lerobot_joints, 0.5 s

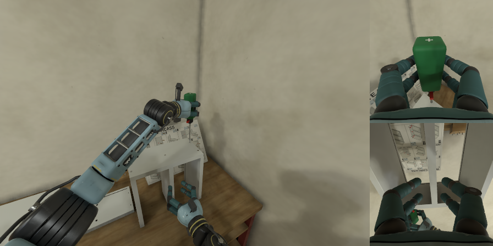R joints 3 23 -39 117 -46 -29 -23, 535 -52 185, 95 32 1, -32 95 7, 37, tips 18 -27 131, 19 27 131, -19 27 131, -19 -26 131. L joints 81 -7 -46 56 -144 41 -76, 713 -138 464, 78 -60 -18, -61 -79 -2, 34, tips 20 22 129, 19 -28 131, -19 -27 130, -19 23 130. Torso joints 748. Base. Head -10 24. Camera 145 -17 644, 90 -15 -41, -17 -99 0
{"right_j1.pos": 2.5, "right_j2.pos": 23.4, "right_j3.pos": -38.6, "right_j4.pos": 117.2, "right_j5.pos": -46.4, "right_j6.pos": -29.1, "right_j7.pos": -22.9, "right_grip.pos": 33, "right_thumb_x.pos": 18.2, "right_thumb_y.pos": -26.6, "right_thumb_z.pos": 130.6, "right_index_x.pos": 18.6, "right_index_y.pos": 27.0, "right_index_z.pos": 130.6, "right_middle_x.pos": -18.6, "right_middle_y.pos": 27.1, "right_middle_z.pos": 131.0, "right_ring_x.pos": -18.6, "right_ring_y.pos": -26.5, "right_ring_z.pos": 131.0, "left_j1.pos": 80.5, "left_j2.pos": -6.5, "left_j3.pos": -45.9, "left_j4.pos": 55.8, "left_j5.pos": -144.1, "left_j6.pos": 40.9, "left_j7.pos": -76.3, "left_grip.pos": 31, "left_thumb_x.pos": 19.7, "left_thumb_y.pos": 22.1, "left_thumb_z.pos": 128.7, "left_index_x.pos": 18.6, "left_index_y.pos": -28.4, "left_index_z.pos": 130.9, "left_middle_x.pos": -18.6, "left_middle_y.pos": -27.1, "left_middle_z.pos": 130.4, "left_ring_x.pos": -18.6, "left_ring_y.pos": 23.5, "left_ring_z.pos": 129.6, "t1.pos": 748.5, "forward.pos": 0.0, "left.pos": 0.0, "turn_left.pos": 0.0, "pan.pos": -9.6, "tilt.pos": 23.8}

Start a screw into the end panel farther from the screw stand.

{"right_j1.pos": 3.0, "right_j2.pos": 23.4, "right_j3.pos": -38.5, "right_j4.pos": 116.6, "right_j5.pos": -45.9, "right_j6.pos": -28.9, "right_j7.pos": -22.9, "right_grip.pos": 34, "right_thumb_x.pos": 18.2, "right_thumb_y.pos": -27.3, "right_thumb_z.pos": 130.7, "right_index_x.pos": 18.6, "right_index_y.pos": 27.9, "right_index_z.pos": 130.5, "right_middle_x.pos": -18.6, "right_middle_y.pos": 26.9, "right_middle_z.pos": 131.0, "right_ring_x.pos": -18.6, "right_ring_y.pos": -27.4, "right_ring_z.pos": 130.5, "left_j1.pos": 80.0, "left_j2.pos": -7.0, "left_j3.pos": -46.4, "left_j4.pos": 53.4, "left_j5.pos": -143.5, "left_j6.pos": 39.0, "left_j7.pos": -77.5, "left_grip.pos": 17, "left_thumb_x.pos": 18.7, "left_thumb_y.pos": -16.8, "left_thumb_z.pos": 104.9, "left_index_x.pos": 15.6, "left_index_y.pos": 29.6, "left_index_z.pos": 83.9, "left_middle_x.pos": -20.1, "left_middle_y.pos": 29.9, "left_middle_z.pos": 82.9, "left_ring_x.pos": -20.1, "left_ring_y.pos": -29.5, "left_ring_z.pos": 85.6, "t1.pos": 747.9, "forward.pos": -0.2, "left.pos": 0.0, "turn_left.pos": 0.0, "pan.pos": -9.5, "tilt.pos": 23.8}
